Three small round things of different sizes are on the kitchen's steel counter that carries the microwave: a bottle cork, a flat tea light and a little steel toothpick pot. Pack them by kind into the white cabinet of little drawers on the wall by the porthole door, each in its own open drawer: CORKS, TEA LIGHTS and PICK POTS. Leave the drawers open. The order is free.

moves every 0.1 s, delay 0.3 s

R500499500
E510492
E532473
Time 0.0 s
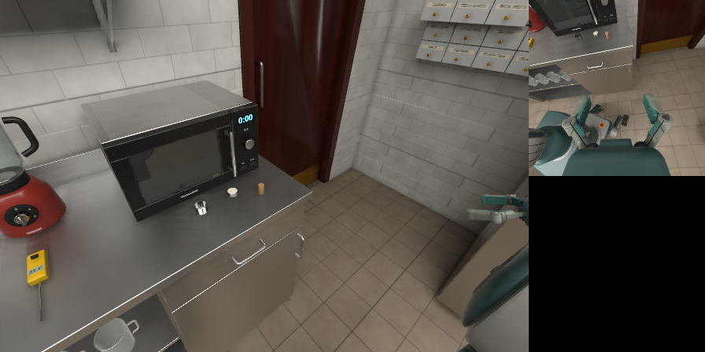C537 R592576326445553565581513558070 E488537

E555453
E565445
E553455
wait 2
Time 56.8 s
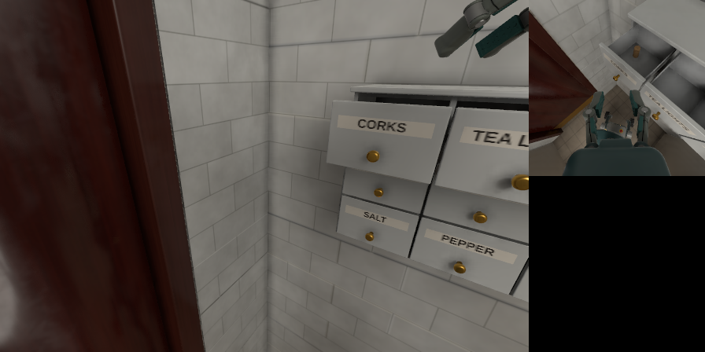C522 R546494311483561578598500521037 E505523

B468509517
B463510520
B459511523
B454512526
B450513528
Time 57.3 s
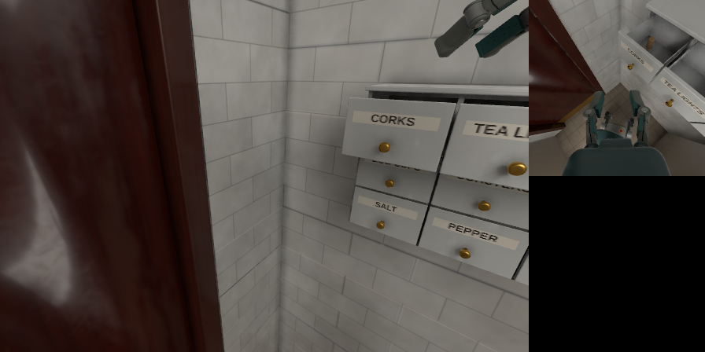C522 R546494311483561578598500521037 E505523

B446514529
B443515531
B440516533
B437517535
B435517536
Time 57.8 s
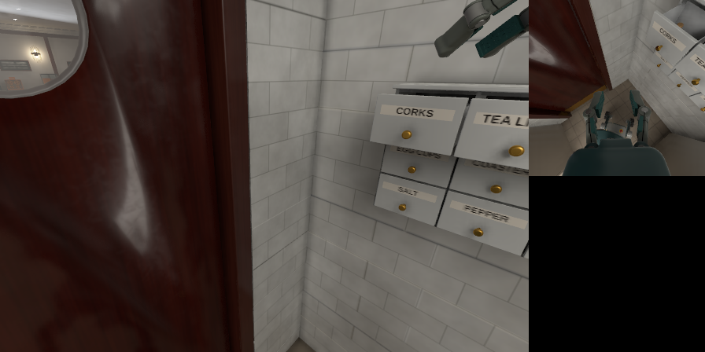C522 R546494311483561578598500521037 E505523

B433517537
B431517538
B430518538
B429518539
B430518539
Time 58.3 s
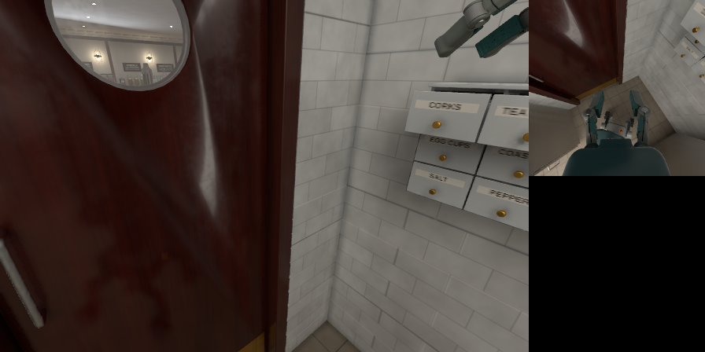C522 R546494311483561578598500521037 E505523

B431518538
B432518537
B432518538
B433517537
B435517536
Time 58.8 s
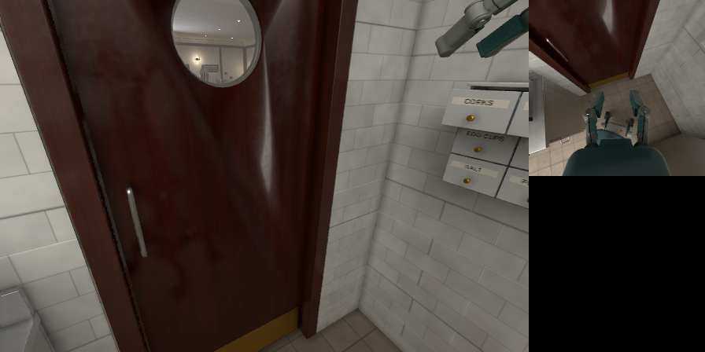C522 R546494311483561578598500521037 E505523

B438516534
B441515532
B444515531
B448514529
B452513526
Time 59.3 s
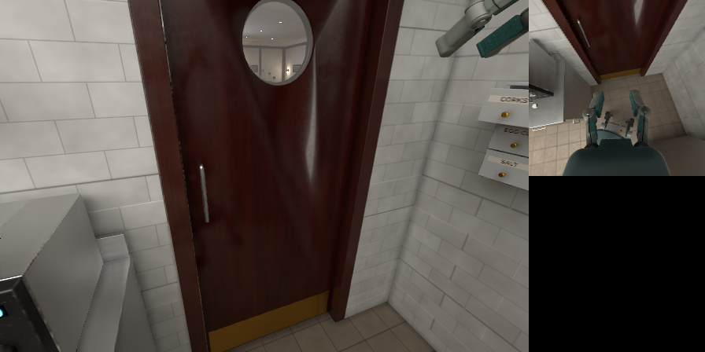C522 R546494311483561578598500521037 E505523

B456512524
B460511522
B465509519
B471508516
B477507513
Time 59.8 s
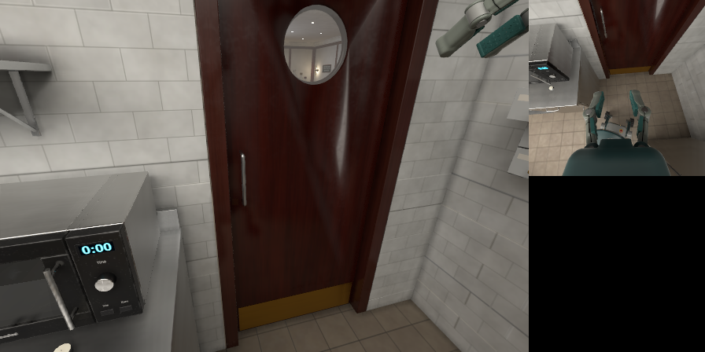C522 R546494311483560578598500521037 E505523

B481506511
B487504508
B492502504
hold
hold
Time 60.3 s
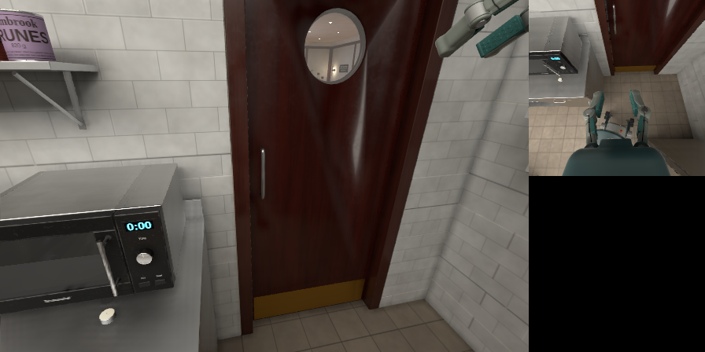C522 R546494311483560578598500521037 E505523

hold
hold
R498497502501498500532
R494495504503496501500
R488492508505494501500
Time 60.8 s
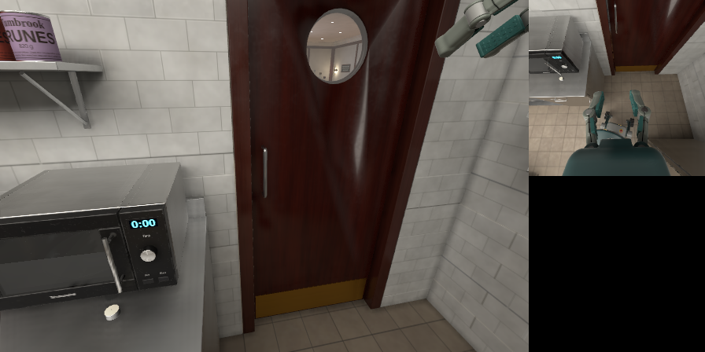C522 R546494311483561578598500521037 E505523

R481489511507491501500
R475487515509487502500
R470485516511485503500
R468484516512486504500
R466483514512486504500
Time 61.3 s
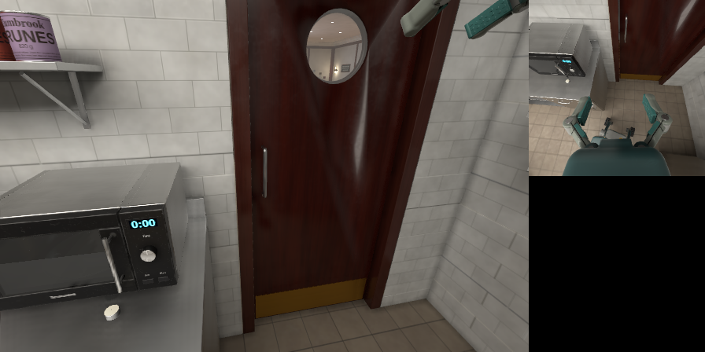C522 R538490315473553580594499533069 E505523

R464483513511485505500
R463482513511486506500
R461482512512486508500
R461482509511486509500
R460482508510487509500
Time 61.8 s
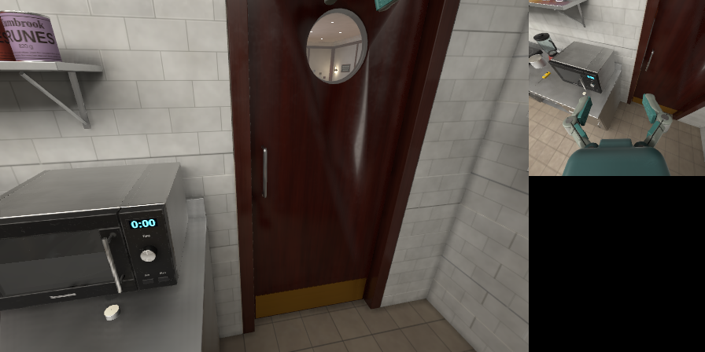C522 R522483323450536579584496554069 E505523

R459481508511487510500
R458481507510487512500
R457482506509488513500
R455483506508489514500
R454484506506490515500
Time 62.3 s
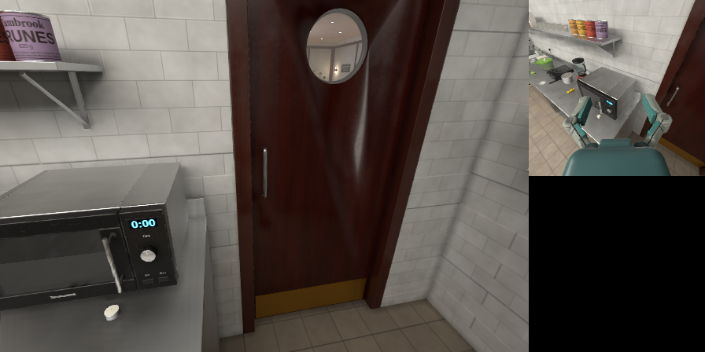C522 R497473329426509567567495574069 E505523

R452487508504491516500
R451490508503492516500
R451494510501494516500
R450498511499496516500
R451505513497498515500
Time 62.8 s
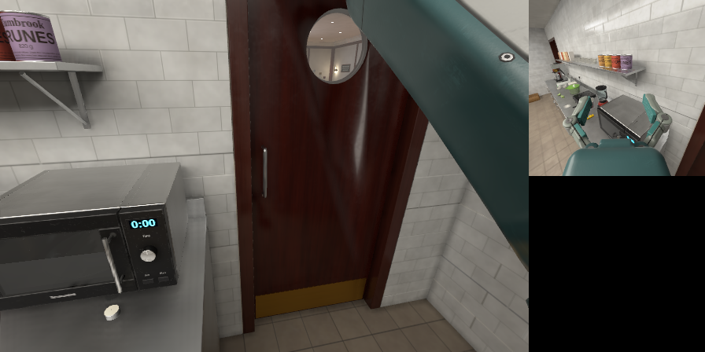C522 R473465333417483553554501584069 E505523

R453510514495499514500
R453516515493501512500
R455520516491503509500
R458525515490504507500
R461528514491504505500
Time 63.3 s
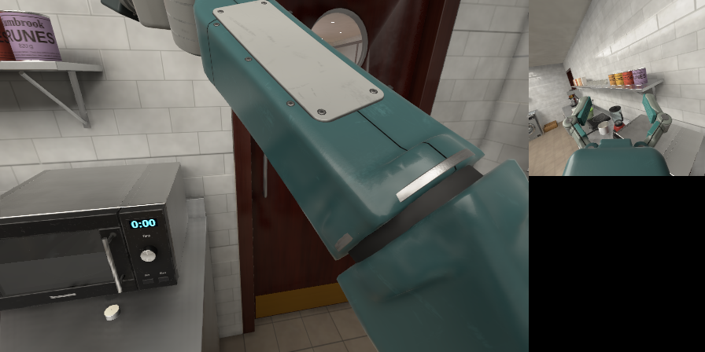C522 R446467340421462549545518587069 E505523

R462532513490505504500
R464534513490505503500
R467537512490506500500
R469541511490506499500
R471541509490506498500
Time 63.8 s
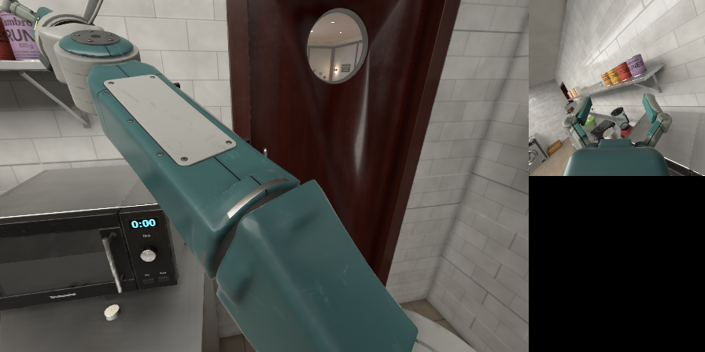C522 R420484349431464563549540577069 E505523

R473543508490507497500
R474546508490507496500
R477546507490507496500
R479547505490507495500
R481548504490507494500
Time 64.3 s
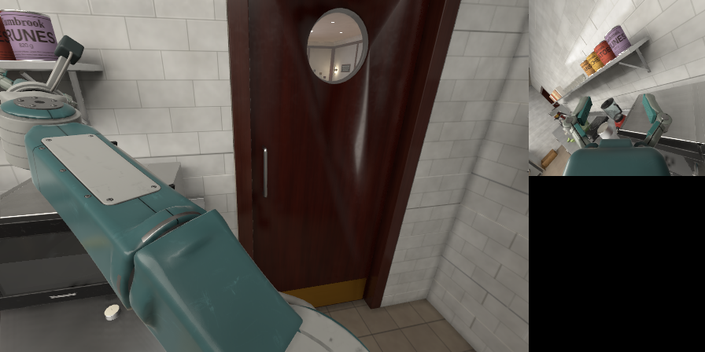C522 R403507356438479576559552562069 E505523

R482550504490507493500
R484549503491507493500
R486550501491507493500
R489551501491507492500
R491552500491506491500
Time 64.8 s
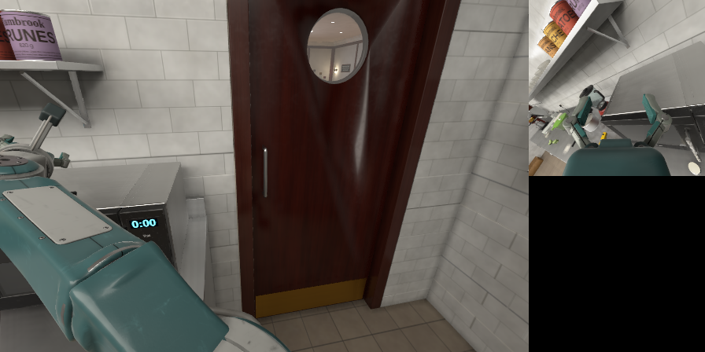C522 R391535359448501586572555543069 E505523

R493552499491506491500
R495552499491507491500
R496553498491507491500
R498552497491507490500
R501552496491507489500
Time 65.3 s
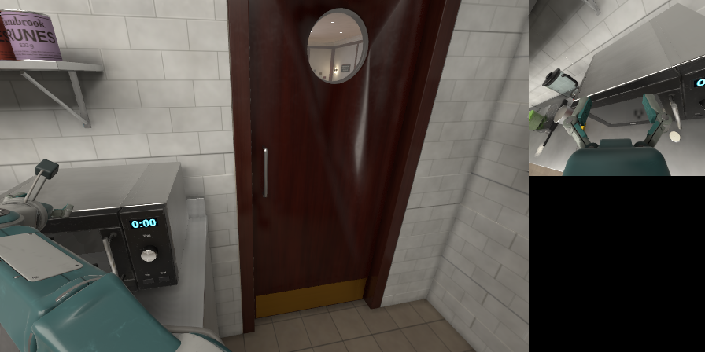C522 R385565360461523589585548524069 E505523

R503553496491507489500
R505552495491507489500
R507553494490507489500
R508552493491507489500
R510552493491507488500
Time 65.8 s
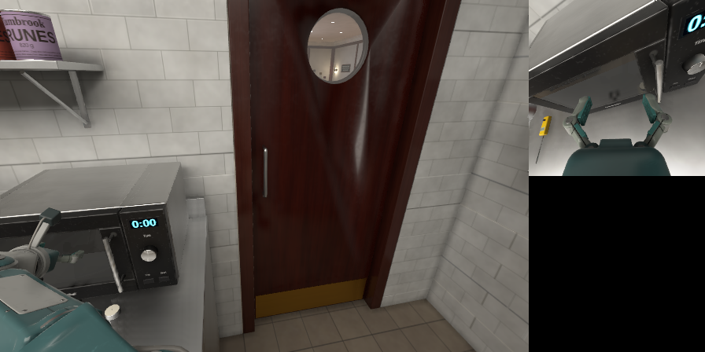C522 R385595359480544587595532505069 E505523

R512551492491506487500
R512543493492505489500
R511536493493505491500
R509526495494504493500
R506515496496503496500
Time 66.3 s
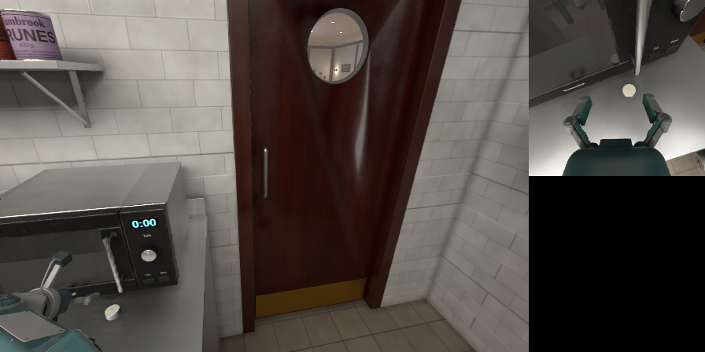C522 R389624356502561579599510490069 E505523

R504506498
hold
hold
hold
hold
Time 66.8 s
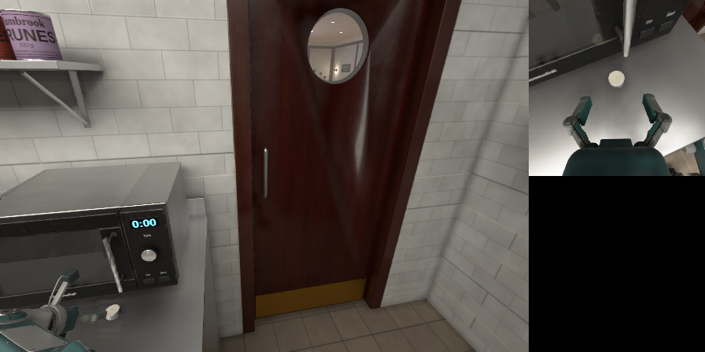C522 R392635354512566574599500484069 E505523

hold
R501497498
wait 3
R502502502
R502507506
R503514512499500500500
R504520516498500500500
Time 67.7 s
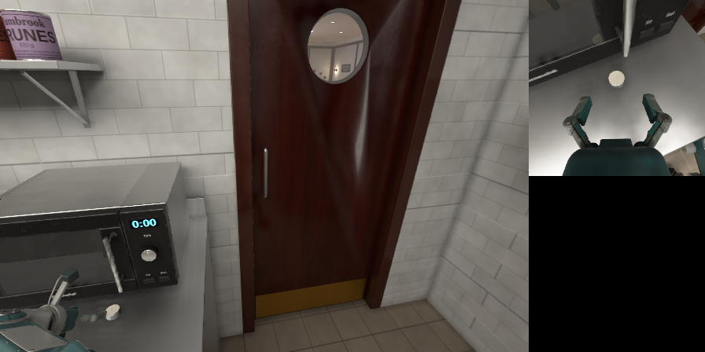C522 R392635354512566574599500484069 E505523

R505522517
R504520516499500500500
R503517512
R503514510
R503508506
